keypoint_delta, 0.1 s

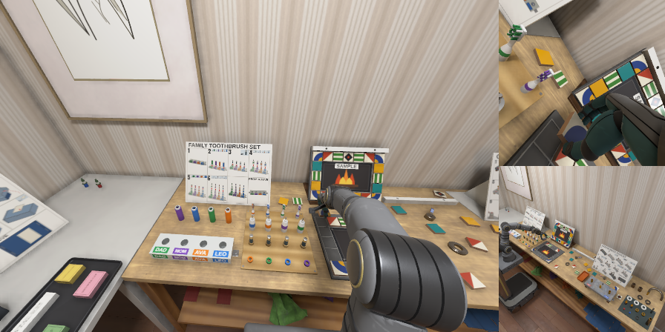R 307 535 471, 24 97 1, 8 -2 100, 39, tips 13 12 104, 18 63 106, 4 64 105. Base. Camera 616, 0 55 83, 100 0 0

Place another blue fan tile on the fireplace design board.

R504535496503500515500501485t501516497i500489498m500496499 B500500500
